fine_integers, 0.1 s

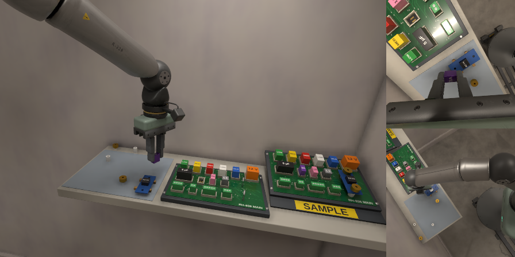R 611 6 89, -1 0 -100, -98 -21 1, 23. Base. Camera 323 -486 401, 61 70 -37, 77 -63 6
61126,638,8855,24369,-19669,-101,2253,0,0,0

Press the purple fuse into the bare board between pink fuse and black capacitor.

65221,-3404,8855,26412,-16930,11,0,-2,-1,0
